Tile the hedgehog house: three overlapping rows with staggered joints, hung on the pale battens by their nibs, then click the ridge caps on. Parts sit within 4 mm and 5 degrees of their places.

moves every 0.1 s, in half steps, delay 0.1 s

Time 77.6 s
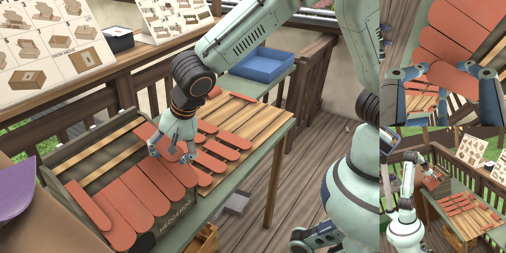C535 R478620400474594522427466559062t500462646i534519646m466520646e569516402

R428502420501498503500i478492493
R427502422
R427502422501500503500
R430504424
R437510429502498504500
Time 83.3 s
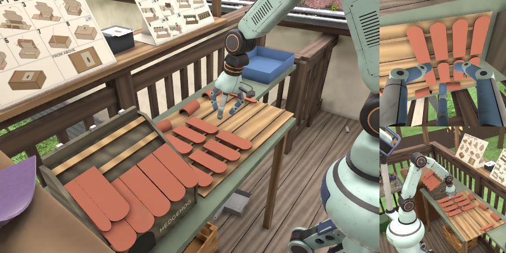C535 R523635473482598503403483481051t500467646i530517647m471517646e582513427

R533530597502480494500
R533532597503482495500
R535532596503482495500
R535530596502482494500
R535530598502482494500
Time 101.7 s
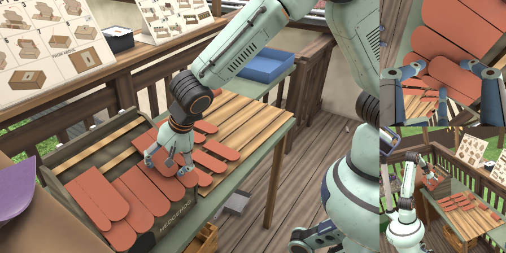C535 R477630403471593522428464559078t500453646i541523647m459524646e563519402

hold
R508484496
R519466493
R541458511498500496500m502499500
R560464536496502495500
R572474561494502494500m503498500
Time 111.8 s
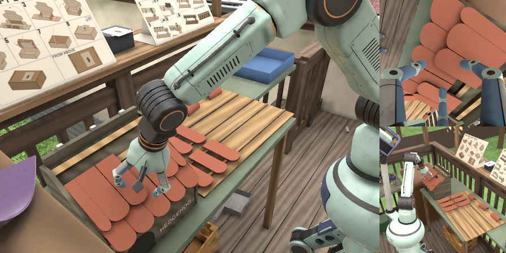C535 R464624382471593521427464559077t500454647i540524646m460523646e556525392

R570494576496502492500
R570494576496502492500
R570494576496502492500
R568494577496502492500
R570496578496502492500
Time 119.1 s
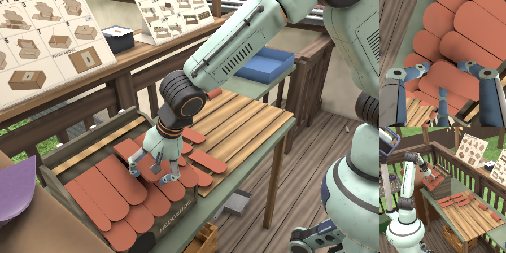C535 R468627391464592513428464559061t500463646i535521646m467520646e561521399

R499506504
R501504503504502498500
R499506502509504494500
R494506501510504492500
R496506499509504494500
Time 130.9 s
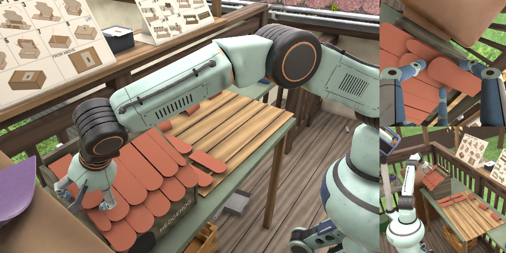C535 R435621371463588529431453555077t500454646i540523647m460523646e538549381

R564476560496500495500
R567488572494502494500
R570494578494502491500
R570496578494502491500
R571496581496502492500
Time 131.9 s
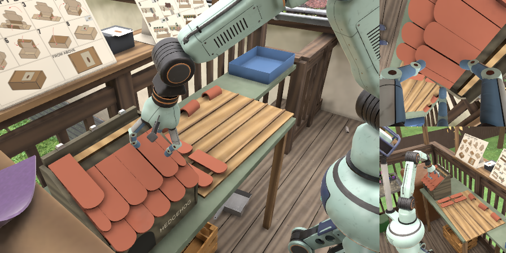C535 R472614408474594520427467560077t500454646i540523647m460523646e566517404

R568500577496502492500
R571508577494502491500
R567524572494502491500
R566542566492502490500
R561562556492502490500
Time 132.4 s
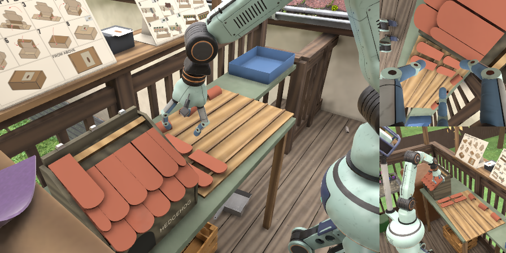C535 R491616429481597515426475563077t500454646i540523647m460523646e578511411

R555576544492502490500
R545586533492502487500
R538592526493502488500
R536596522492504490500
R535596519492502490500
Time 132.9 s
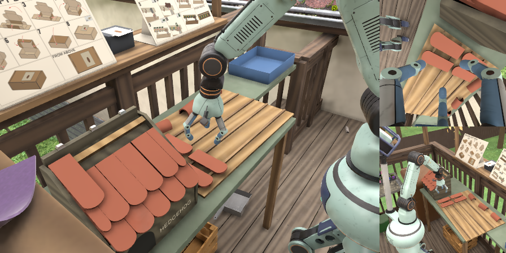C535 R506640440492599507425489566077t500454646i540523647m460523646e569517419

R535594519492502490500
R535590519494502491500
R528570516494502494500
R518548509
R509524504498500499500
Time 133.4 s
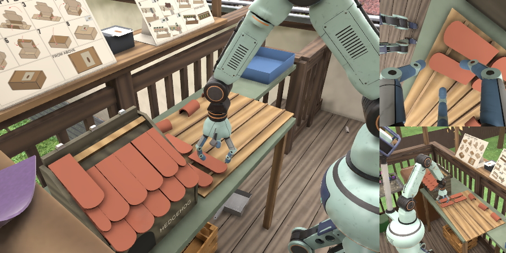C535 R515662445499600501426499568077t500454646i540523647m460523646e559526426

hold
hold
R500500500
hold
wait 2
R497516501
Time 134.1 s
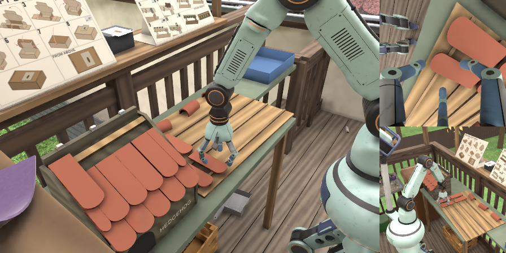C535 R516665445500600500426500568077t500454646i540523647m460523646e558527428

R497532501
R497538501
R499536502t500506500i495497500m505497500
R500532500t500501500i498499500m502499500
R500524500t500506500i492495499m508495499
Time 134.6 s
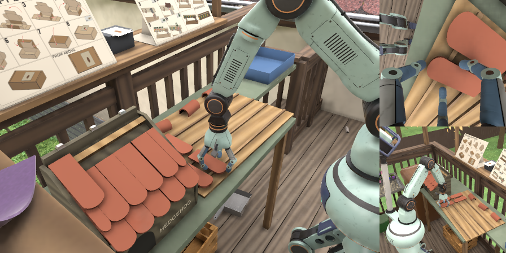C535 R515673445500600500426500568072t500456646i538522647m462522646e553532429

R501512498i496497500m504498500
Ri500499500m504498500
Ri496498500m504498500
Rt500508498i487493497m512493497
R500498500t500514497i479489494m519489495
R500482500t500515497i479489494m520489494
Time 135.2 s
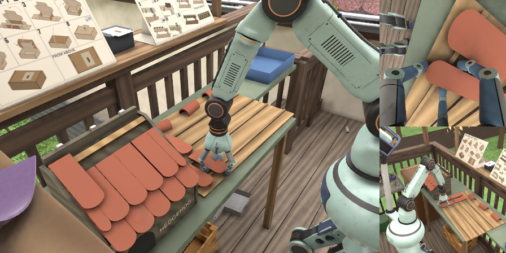C535 R516675445500600500426500568065t500459646i535520647m465520646e552534430

R500460500t500514497
R495434497502498501500
R490414493503498502500m520490494
R482402488506498506500
R478398483509498508500
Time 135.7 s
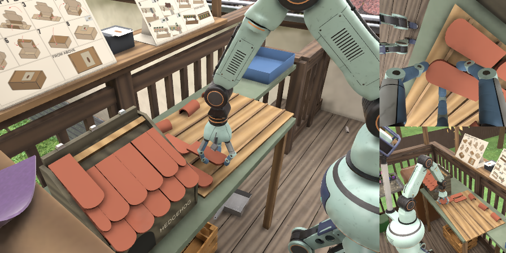C535 R514662444499600501426498567062t500461646i534519646m466519646e559526426

R475396480511498509500
R473398479509498511500
R473398479509498511500
R473398479509498511500
R473400479509498511500i480491494
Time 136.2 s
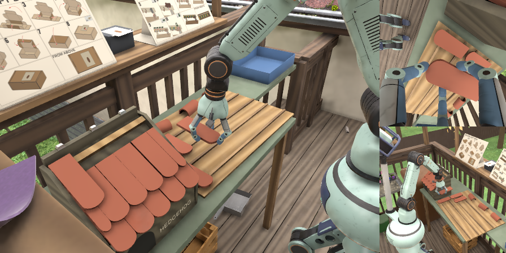C535 R507634440489599510425485565062t500461646i534519646m466519646e576513416

R471402478509498511500
R462406470509496511500
R452416460511496509500
R439440447509498508500
R428460435506500506500
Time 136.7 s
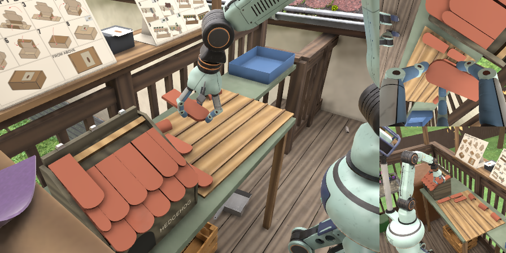C535 R497608432479596518426472561062t500461646i534519646m466519646e587508411

R425486428504498505500m521491494
R425504428502498504500
R425514425502500504500
R423516424
R425516425501498503500
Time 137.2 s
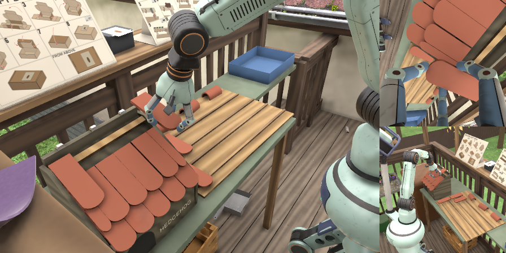C535 R477605413475594522427467559062t500461646i534519646m466519646e573513406

R425516425502498504500
R425516425i479491494
R425518425
R427520429502498504500
R432524433
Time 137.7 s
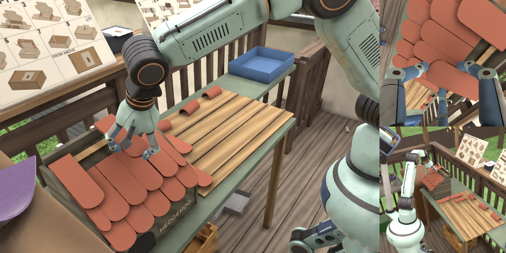C535 R456609393474594523427465559062t500461646i534520646m466519646e554526396

R454530454
R475534476
R491522492
hold
R502498501501500503500
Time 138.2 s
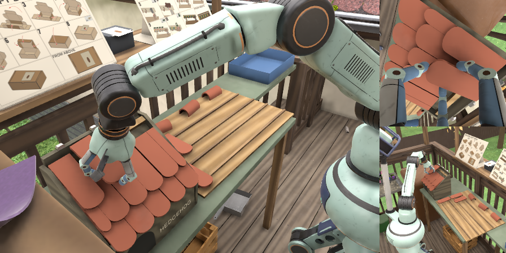C535 R445617382473593524427464558062t500461646i534520646m466520646e544538389

Ri479492493m521492493
hold
hold
hold
R496508502499500502500
R491518503
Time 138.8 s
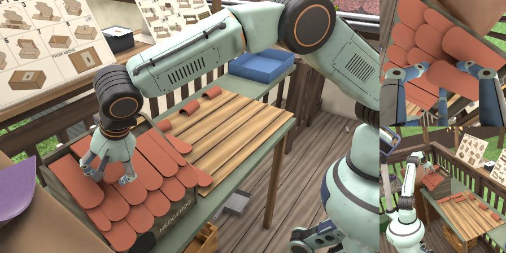C535 R445617382472593524427463558062t500462646i534520646m466520646e544538390

R489522505499500502500
R489518502498500503500
R494512498
R496508495498500499500t500509498i483494496m517493496
Rt500503499i494498499m506498499
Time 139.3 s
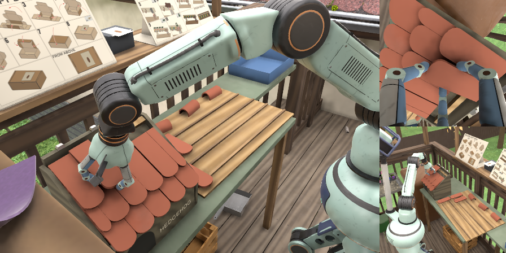C535 R443621383470593523428463558062t500462646i534520646m466520646e543540390

R499500497t500499500i501500500m500501500
Rt500497500i504501500m498502500
Rt500495500i505502500m497503500
Rt500493500i506502500m496503500
Rt500495500
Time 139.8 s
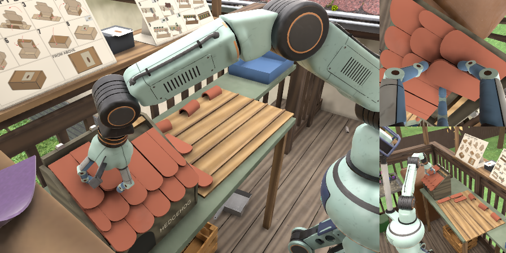C535 R443622382471593522428464559069t500458646i536522647m462521647e542541389

Ri502501500m498501500
hold
hold
R508482496
R521464495t500500501
R542460513498500499500
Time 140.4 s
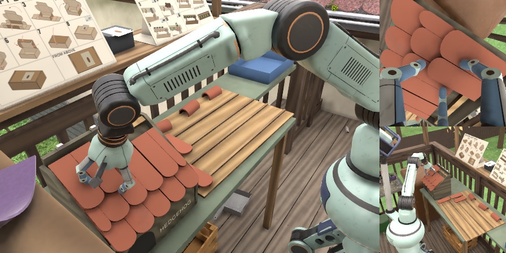C535 R443620382471593522428463558077t500454646i540523647m459523647e543540389

R560468540498500496500
R570478564496500495500
R573488578494502494500
R574494583496502492500
R574494583496502492500
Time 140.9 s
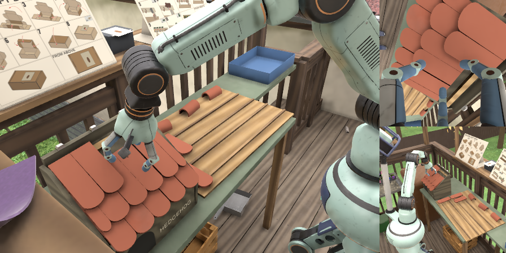C535 R459613394473594520427467560077t500454647i540523647m459523647e556525398

R575494582496502492500
R575494582496502492500
R574496583496502492500
R571498584496502492500
R565510587496502492500
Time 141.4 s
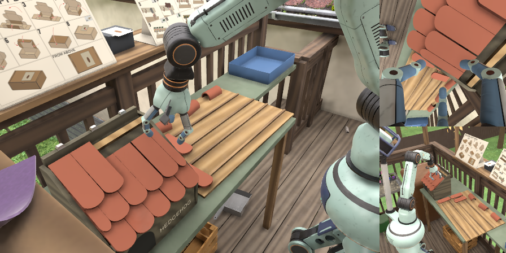C535 R480612416479597515426474562077t500454647i540523647m459523647e572514408

R555524590496502492500
R538544591494502491500
R521560587494502491500
R504574580494502491500
R491582571496502492500
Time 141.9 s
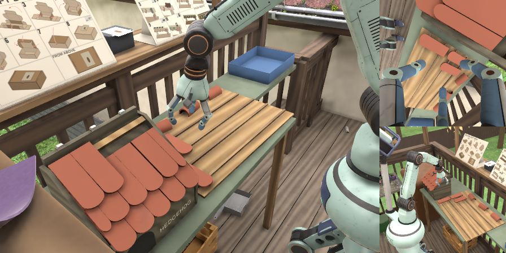C535 R493621440487599510425483564077t500454647i540523647m459523647e574514416

R483588565496502492500
R481588564496502492500
R481588564494502494500
R481588564494502494500
R479588563494502494500
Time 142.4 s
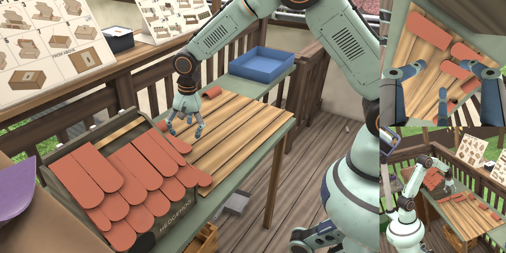C535 R489644458494600504425493566077t500454647i540523647m459523647e557529428

R481584560496502495500
R485568548498502496500
R490544532498500496500
R494522516
R498508506
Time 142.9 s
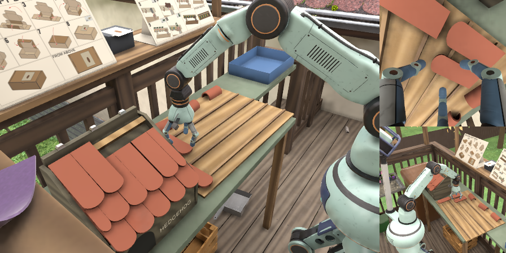C535 R485664472500600500426500567077t500454647i540523647m459523647e545547440

hold
hold
hold
hold
hold
R500514500
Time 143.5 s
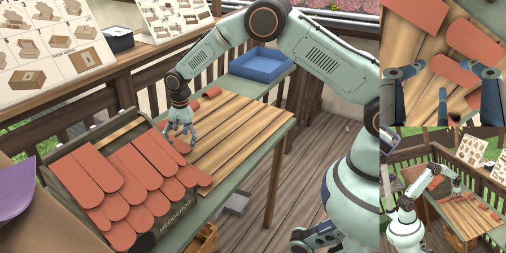C535 R485665473500600500426500567077t500454647i540523647m459523647e545548440

R502530501
R501538503
R501536503t500506500i495497500m505497500
R502532501t500502500i498499500m502499500
R500524500t500507499i491495499m509495499
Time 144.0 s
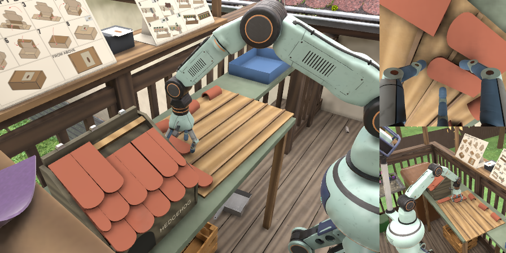C535 R485673473500600500426500567072t500456647i538522647m461522647e543553441

R500512500t500506500i496497500m504497500
Ri500499500m504498500
Rt500504499i495497499m506497499
Rt500509497i486492496m514492496
R500498500t500515495i478488493m520488493
R500480500t500514496
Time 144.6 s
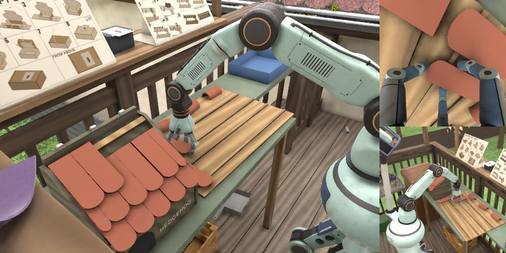C535 R486675473500600500426500567064t500461646i535520646m466520646e542554442

R499456497m519490494
R503432488502500504500i480490494m520491494
R508414474507500507500
R513408456509500511500
R517408442513498513500
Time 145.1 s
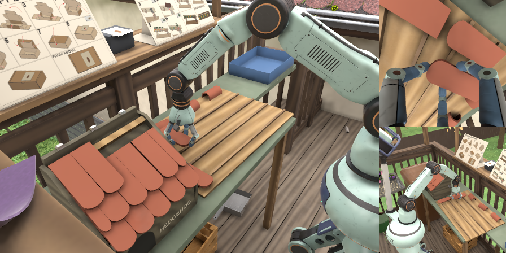C535 R486662471497600502426497567062t500462646i534520646m466519646e547544438

R519410436514498514500
R519412436513500516500
R519412436512500515500
R519412436513498513500
R516412433514498514500
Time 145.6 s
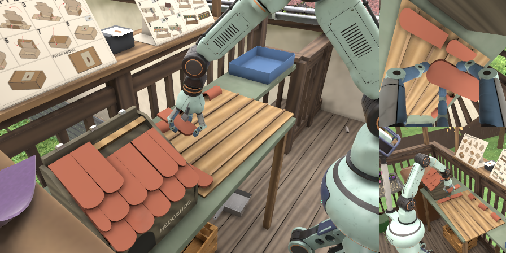C535 R491635453482597516428476565062t500462646i534520646m466519646e569517420

R512414431513498516500
R499422427512498515500
R483434421513500513500i479491494m521492494
R458458419509500511500
R438482420506500509500
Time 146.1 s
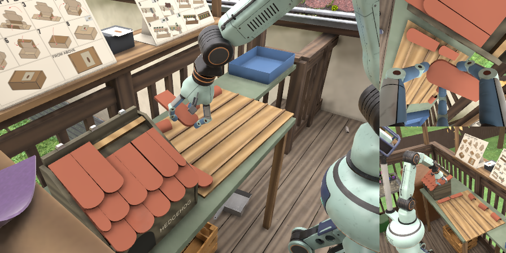C535 R491615435469591526431459560062t500462646i534520646m466519646e582509411

R425504425506500506500
R425518433
R445528453501498503500
R469532474501498503500
R489522491
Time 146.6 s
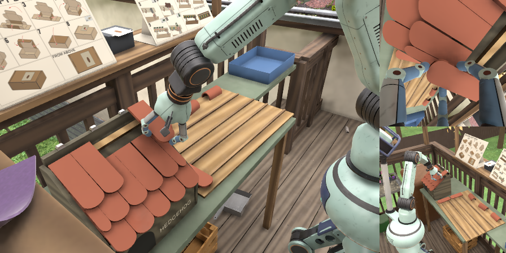C535 R473616417465589530433454558062t500463646i534520646m466520646e570515405

hold
R502500501
hold
hold
Rt500512497i478492493m521493494
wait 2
R496508502
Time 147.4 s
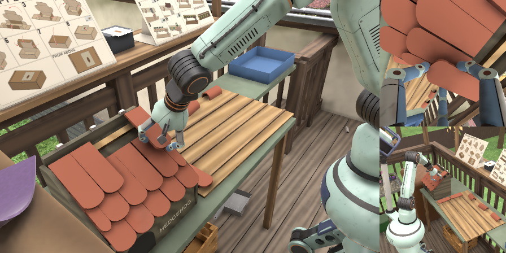C535 R472619415464588530433453557062t500463646i534520646m466520646e567517405

R494518506497498501500
R494522506496498499500
R499518504497498498500
R502512504
R507506504498500499500t500508499i483493496m517494496
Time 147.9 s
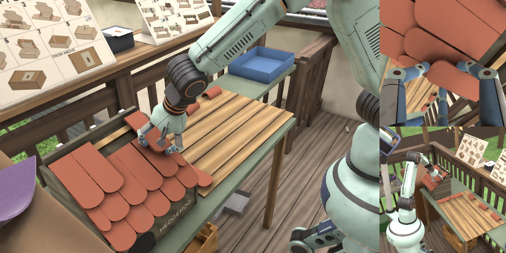C535 R471623416465589527432455558062t500463646i534520646m466520646e565518405

Rt500503499i494498499m506498499
R502500501t500499500i501501500m499500500
Rt500497500i502502500m497501500
Rt500495500i503503500m496502500
Rt500492500i505503500m494503500
